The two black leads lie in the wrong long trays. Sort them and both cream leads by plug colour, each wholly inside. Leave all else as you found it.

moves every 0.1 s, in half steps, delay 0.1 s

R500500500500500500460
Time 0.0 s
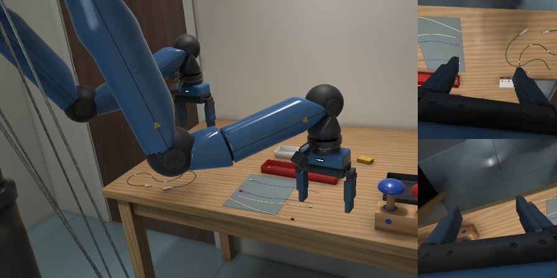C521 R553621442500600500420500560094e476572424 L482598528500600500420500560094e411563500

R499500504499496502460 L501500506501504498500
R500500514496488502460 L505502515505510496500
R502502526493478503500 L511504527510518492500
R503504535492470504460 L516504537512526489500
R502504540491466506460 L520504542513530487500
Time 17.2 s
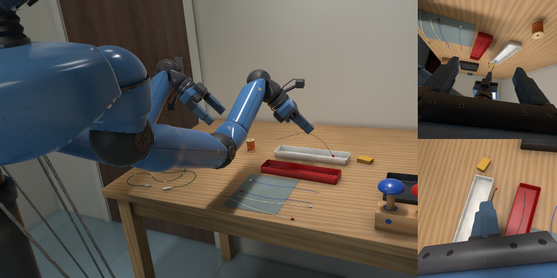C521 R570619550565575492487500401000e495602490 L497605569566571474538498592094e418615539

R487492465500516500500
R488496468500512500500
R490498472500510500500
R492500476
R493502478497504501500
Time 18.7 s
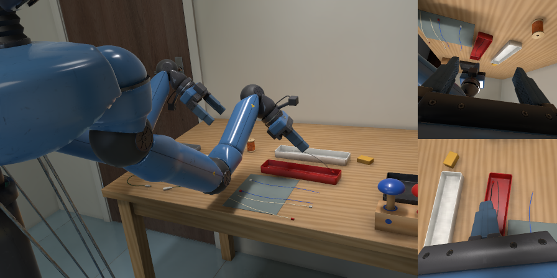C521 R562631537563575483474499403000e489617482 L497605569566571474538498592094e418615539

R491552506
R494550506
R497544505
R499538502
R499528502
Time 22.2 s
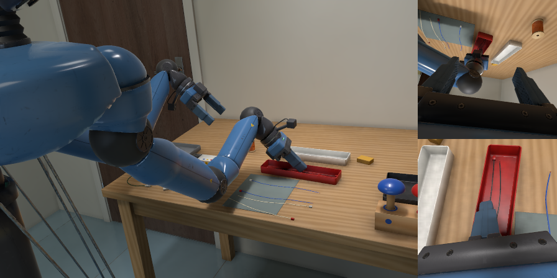C521 R561646538563575483474500403004e487621480 L497605569566571474538498592094e418615539

hold
hold
hold
hold
hold
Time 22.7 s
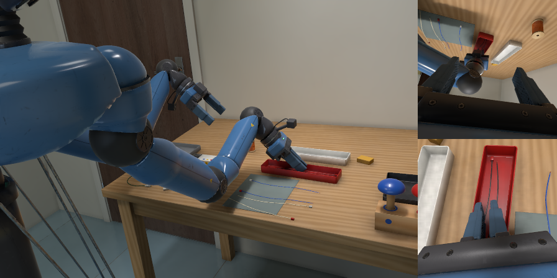C521 R561646538563575483474499403013e487621480 L497605569566571474538498592094e418615539

hold
hold
hold
hold
R500482500
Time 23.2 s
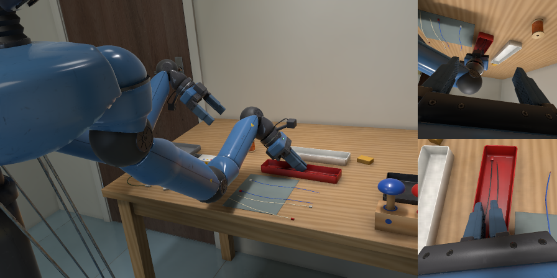C521 R561646538563575483474499403013e487621480 L497605569566571474538498592094e418615539

R500464500
R498454499502502504500
R498452496504506508497
R499464497506510513500
R499484497507514522500
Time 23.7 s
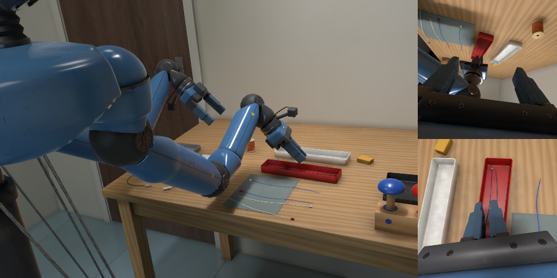C521 R561636538560578483471501404011e489618482 L497605569566571474538498592094e418615539

R499500494511516527500
R498508492515518529500
R497512493515518529500
R497512493516518530500
R497514493518518531500
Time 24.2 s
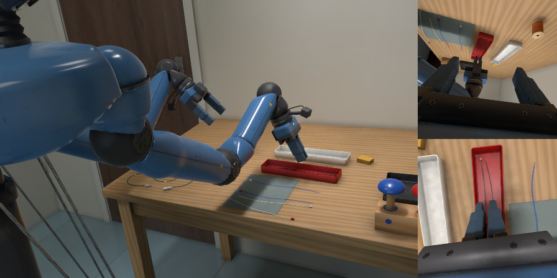C521 R560638536532594486454503411010e499610482 L497605569566571474538498592094e418615539

R496512495519518529500
R488512500520518528500
R482514502520516525500
R482510505516514520500
R487506506512510515500
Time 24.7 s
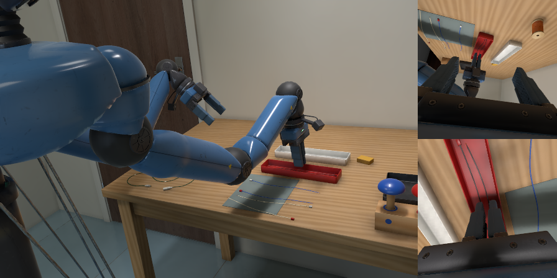C521 R557642536507600500440504420010e504609478 L497605569566571474538498592094e418615539

R495502504506504509500
hold
hold
R498500499
hold
R498508499499500502500
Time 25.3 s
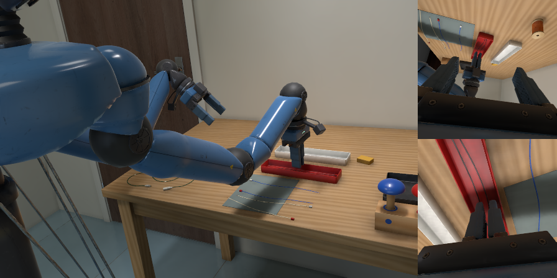C521 R556642537503600503438504422010e505609478 L497605569566571474538498592094e418615539

R498518499498500503500
R500526500496500502500
R500530500496500502500
R500524500
R499516497
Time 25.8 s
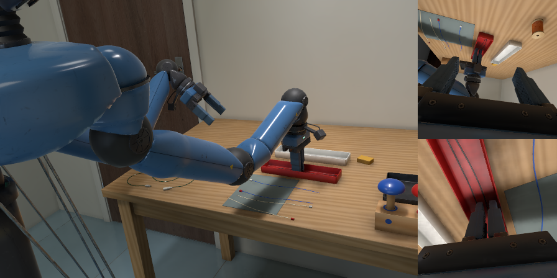C521 R556648537501600500438501422010e505609478 L497605569566571474538498592094e418615539

hold
R500502500
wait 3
R500502500500500500490
hold
hold
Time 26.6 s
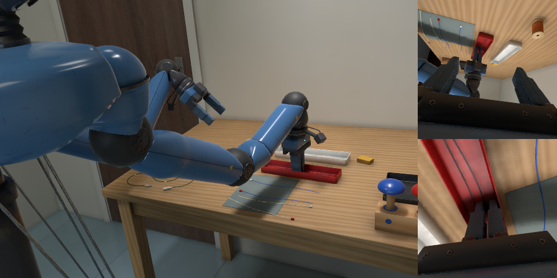C521 R556649537500600500438500422010e505609478 L497605569566571474538498592094e418615539

hold
R500500500
R500494500501500498500
R500484500506500494500
R500468500512500489500
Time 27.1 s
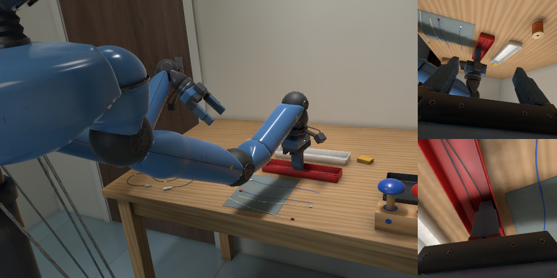C521 R556649537501600501438502422000e505611477 L497605569566571474538498592094e418615539

R498454499517500485500
R498442499522500481500
R500438500525500480500
R500442500522500481500
R500450500518500483500
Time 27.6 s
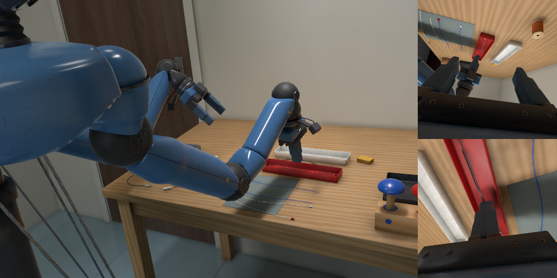C521 R556636537516597518440524424000e501618473 L497605569566571474538498592094e418615539

R500464500515500488500
R500480500509500494500
R500492500
hold
hold
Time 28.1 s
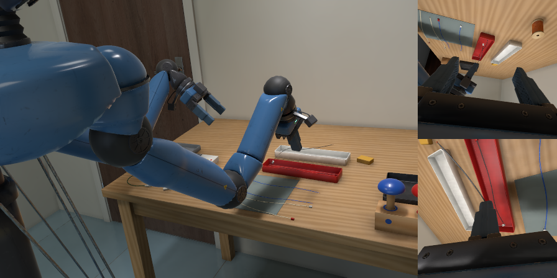C521 R556627537525592529443539428000e499621471 L497605569566571474538498592094e418615539

hold
hold
hold
hold
hold
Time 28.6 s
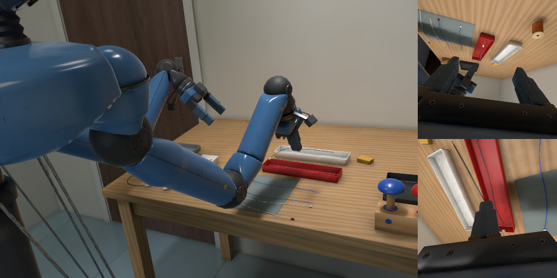C521 R556628537525592529443538428000e500621471 L497605569566571474538498592094e418615539

hold
hold
hold
hold
hold
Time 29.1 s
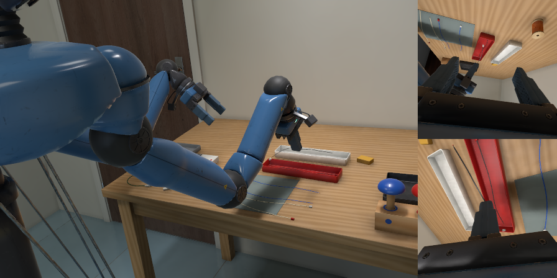C521 R556628537525592529443538428000e500621471 L497605569566571474538498592094e418615539

hold
hold
hold
hold
hold
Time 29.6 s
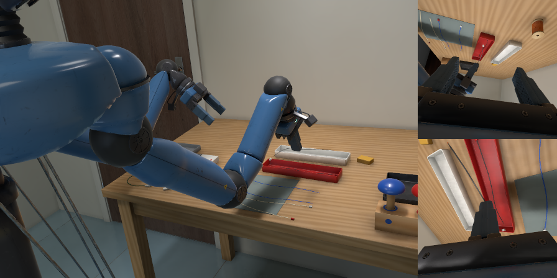C521 R556628537525592529443538428000e500621471 L497605569566571474538498592094e418615539

hold
hold
hold
hold
hold
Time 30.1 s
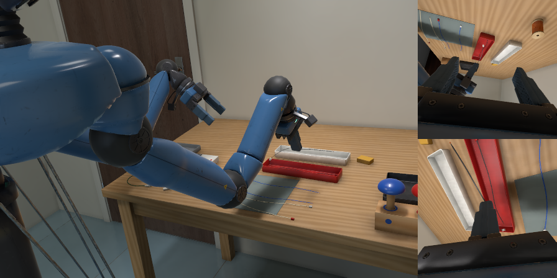C521 R556628537525592529443538428000e500621471 L497605569566571474538498592094e418615539

hold
hold
R500498500
R504498505500502500500
R508498513503502499500
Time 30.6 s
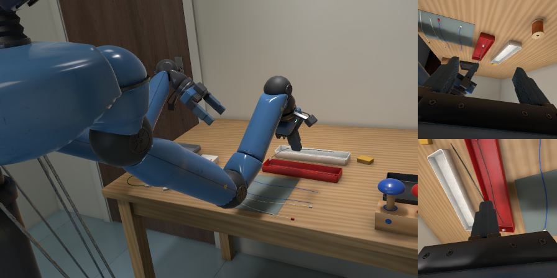C521 R556627537525592529443538428000e500620471 L497605569566571474538498592094e418615539

R514498526503504499500
R522498539503506499500
R528496549504506501500
R533496552506506502500
R533496552504506501500
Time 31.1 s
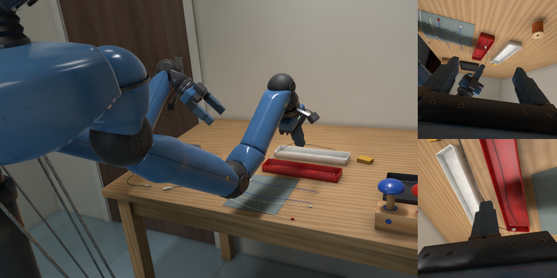C521 R561627545526592530440540431000e502615475 L497605569566571474538498592094e418615539

R530498549504506501500
R525502543
R520506535503502499500
R518510531
R516518527
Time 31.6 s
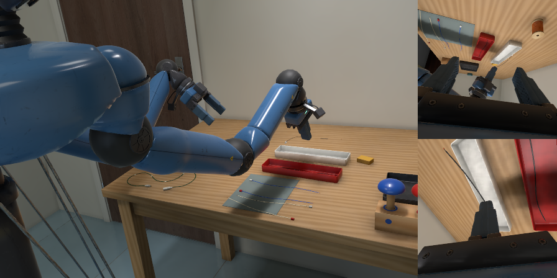C521 R569628558526591532436541435000e506603482 L497605569566571474538498592094e418615539

R513528520
R509538515
R507546512
R504550508
R503548507
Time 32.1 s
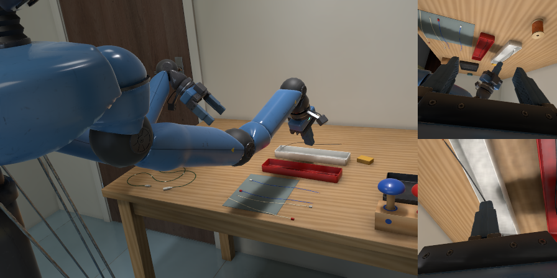C521 R572638564527591532436541435000e507598484 L497605569566571474538498592094e418615539

R502542504
R500528500
R500516500
R500506500
R500500500
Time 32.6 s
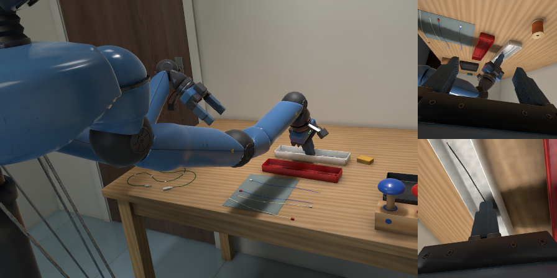C521 R573647565527591532436542435000e507599484 L497605569566571474538498592094e418615539

hold
hold
hold
hold
R500498500500500500519
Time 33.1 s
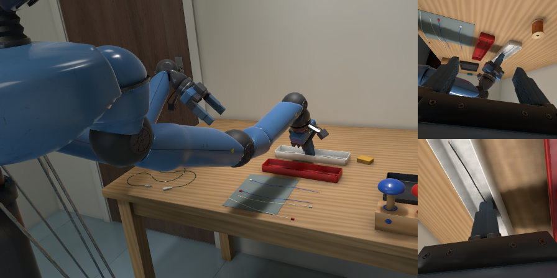C521 R573647565527591532436542435000e507599484 L497605569566571474538498592094e418615539

hold
hold
R498500499
hold
hold
